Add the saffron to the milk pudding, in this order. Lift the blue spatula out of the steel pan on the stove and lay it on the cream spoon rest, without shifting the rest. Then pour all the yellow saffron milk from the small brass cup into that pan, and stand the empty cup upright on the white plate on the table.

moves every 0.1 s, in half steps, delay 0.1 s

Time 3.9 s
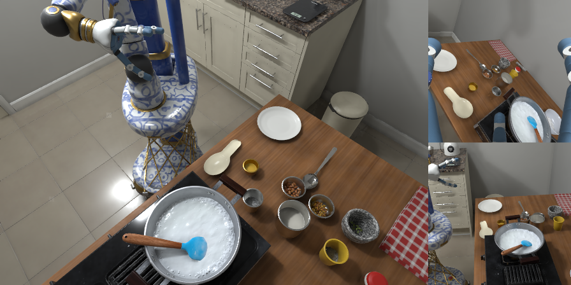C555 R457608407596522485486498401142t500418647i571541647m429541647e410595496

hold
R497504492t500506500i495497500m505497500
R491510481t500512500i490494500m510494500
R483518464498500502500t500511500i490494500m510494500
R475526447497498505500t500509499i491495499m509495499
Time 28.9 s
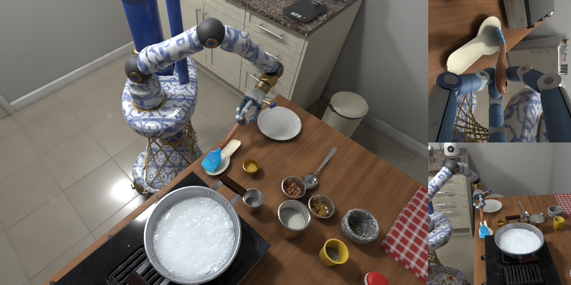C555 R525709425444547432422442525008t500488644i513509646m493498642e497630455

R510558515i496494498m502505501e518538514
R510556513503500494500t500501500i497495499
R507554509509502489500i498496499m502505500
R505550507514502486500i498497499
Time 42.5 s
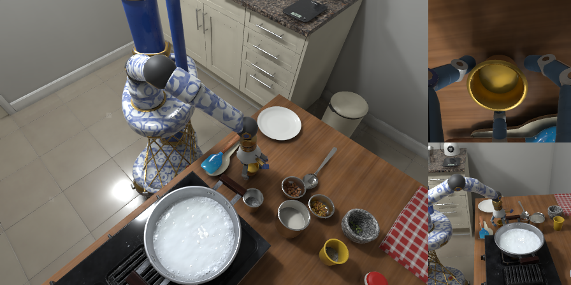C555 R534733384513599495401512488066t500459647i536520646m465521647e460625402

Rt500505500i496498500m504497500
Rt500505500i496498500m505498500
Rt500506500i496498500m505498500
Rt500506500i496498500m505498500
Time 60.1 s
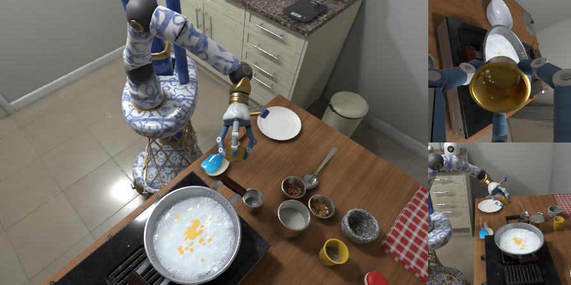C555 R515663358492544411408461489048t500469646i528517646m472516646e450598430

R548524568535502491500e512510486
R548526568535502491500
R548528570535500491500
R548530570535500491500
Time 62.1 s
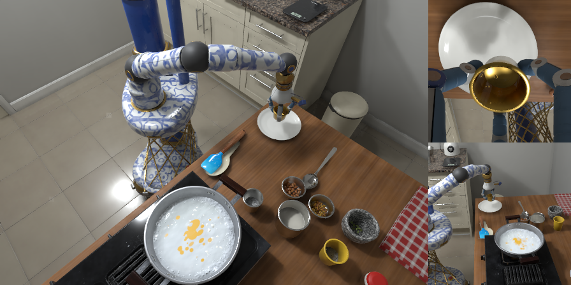C555 R569713439510599495404508475048t500469646i528517646m472516646e486630423

R510530517
R503514508
R500504502
R500500500
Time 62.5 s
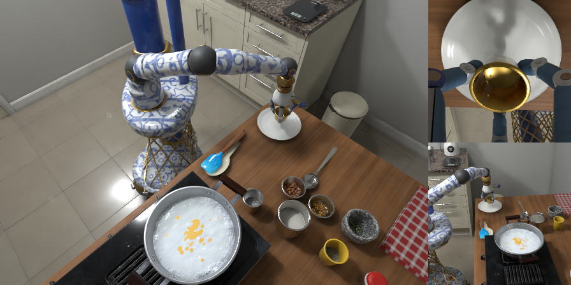C555 R571721443510599495404509475048t500469646i528517646m472516646e490635425

hold
hold
hold
hold
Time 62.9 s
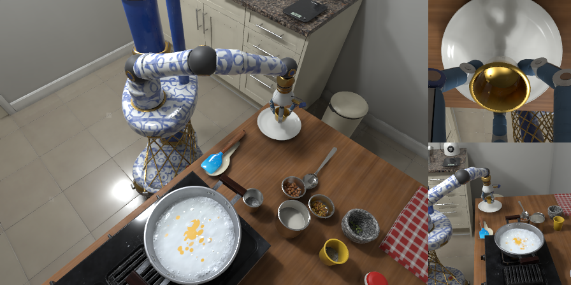C555 R572721444510599495404509475048t500469646i528517646m472516646e490635425

hold
hold
hold
hold
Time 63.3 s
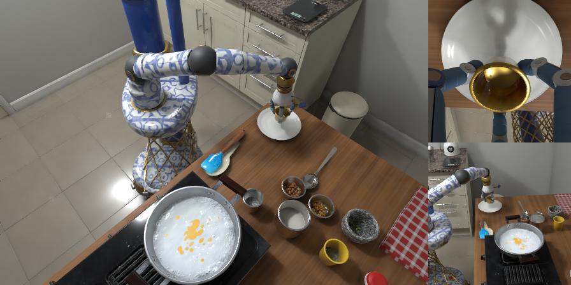C555 R572721443510599495404509475048t500469646i528517646m472516646e490635425

hold
hold
hold
hold
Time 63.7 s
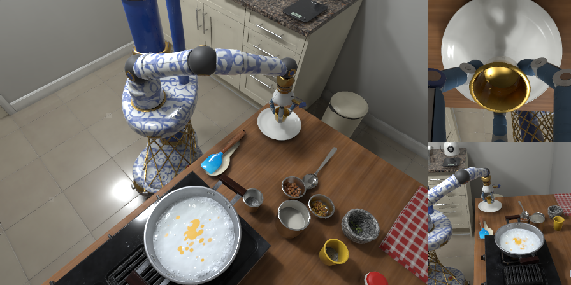C555 R572721443510599495404509475048t500469646i528517646m472516646e490635425

hold
hold
hold
hold
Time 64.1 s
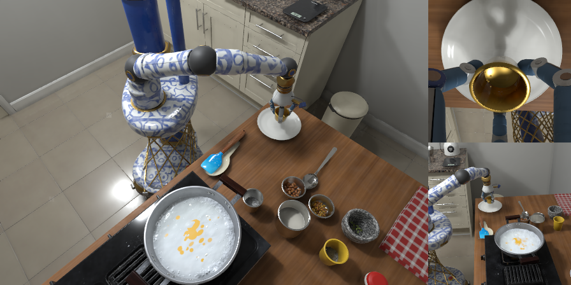C555 R572721443510599495404509475048t500469646i528517646m472516646e490635425

hold
hold
hold
hold
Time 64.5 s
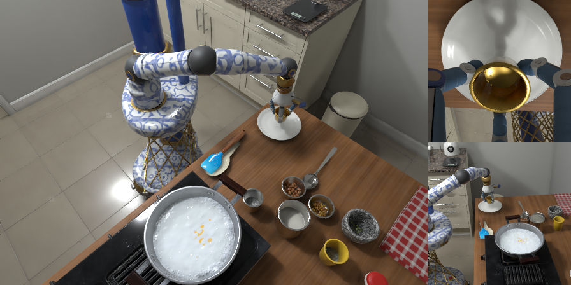C555 R572721443510599495404509475048t500469646i528517646m472516646e490635425

hold
hold
hold
hold
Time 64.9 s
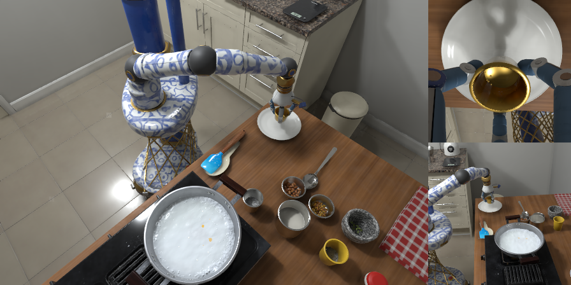C555 R572721443510599495404509475048t500469646i528517646m472516646e490635425

hold
hold
hold
hold
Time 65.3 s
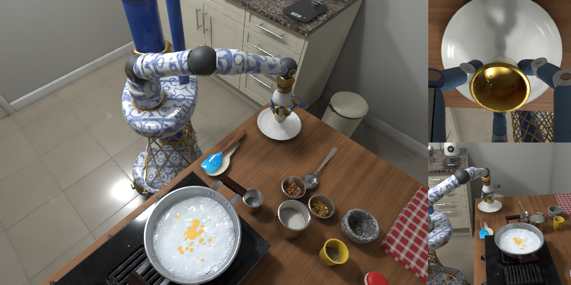C555 R572721443510599495404509475048t500469646i528517646m472516646e490635425

hold
hold
hold
hold
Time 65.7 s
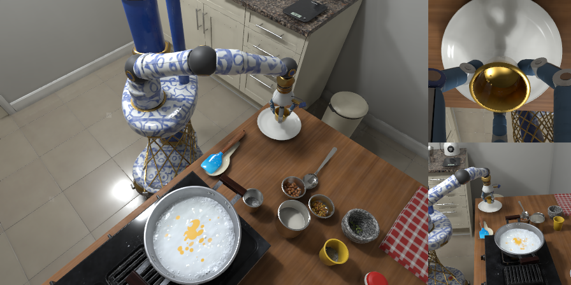C555 R572721443510599495404509475048t500469646i528517646m472516646e490635425

hold
hold
hold
hold
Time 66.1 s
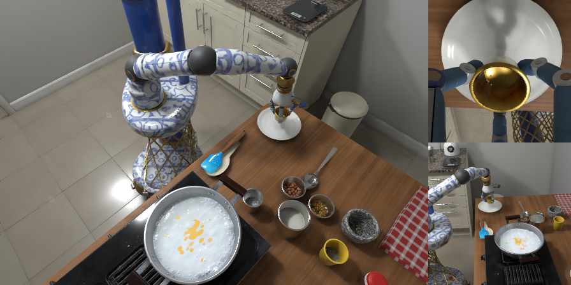C555 R572721443510599495404509475048t500469646i528517646m472516646e490635425

hold
hold
hold
R500512500
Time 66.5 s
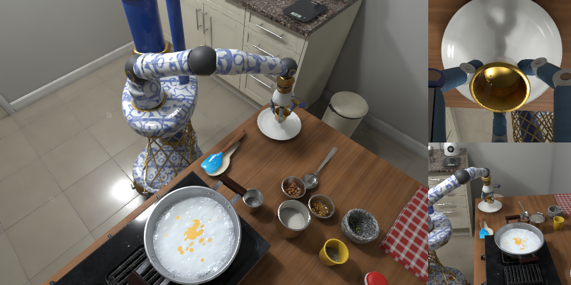C555 R572721443510599495404509475048t500469646i528517646m472516646e490635425

R500524500
R500532500
R498532500
R498530502
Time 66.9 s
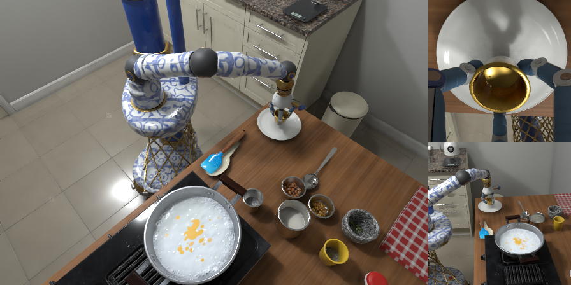C555 R572725443510599495404509475048t500469646i528517646m472516646e491637425

R500524502
R500516500
R500510498
R498506500
